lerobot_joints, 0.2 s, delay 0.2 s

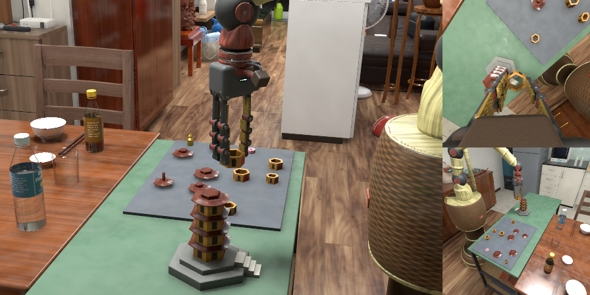R joints -29 10 30 95 -1 45 72, 503 262 233, 0 -1 -100, -67 -74 1, 44. Torso joints 227. Base. Camera 337 1301 649, 17 -92 -37, -98 -19 2
{"j1.pos": -29.2, "j2.pos": 9.8, "j3.pos": 30.0, "j4.pos": 94.8, "j5.pos": -0.7, "j6.pos": 45.3, "j7.pos": 72.1, "grip.pos": 33, "t1.pos": 226.6, "forward.pos": 0.0, "left.pos": 0.0, "turn_left.pos": 0.0}

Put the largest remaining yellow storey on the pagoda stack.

{"j1.pos": -33.5, "j2.pos": 17.4, "j3.pos": 27.7, "j4.pos": 86.2, "j5.pos": 0.0, "j6.pos": 48.5, "j7.pos": 63.9, "grip.pos": 27, "t1.pos": 226.6, "forward.pos": 0.0, "left.pos": 0.0, "turn_left.pos": 0.0}
